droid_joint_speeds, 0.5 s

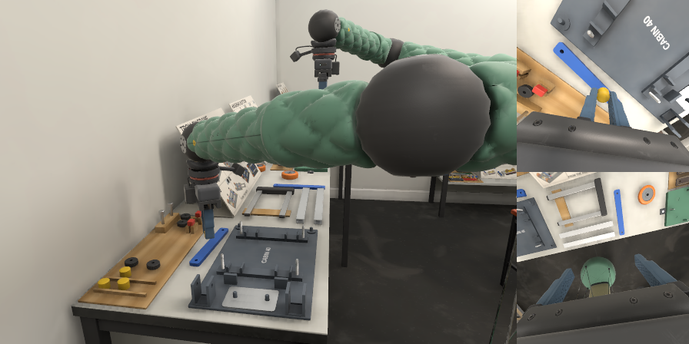R joints 108 53 -91 117 -74 98 -116, 665 -228 1106, 0 0 -100, 0 -100 0, 110. L joints 95 32 -105 81 96 -78 78, 912 152 856, 0 0 -100, -48 88 0, 21. Torso joints 585. Base. Camera 645 860 1218, 19 -94 -29, -98 -19 -3

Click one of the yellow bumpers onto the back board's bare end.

[0.00, 0.00, 0.00, 0.00, 0.00, 0.00, 0.00, 0.00, -0.04, -0.21, 0.07, 0.10, -0.05, -0.01, -1.00, 1.00, -0.001, 0.000, 0.000, 0.000]
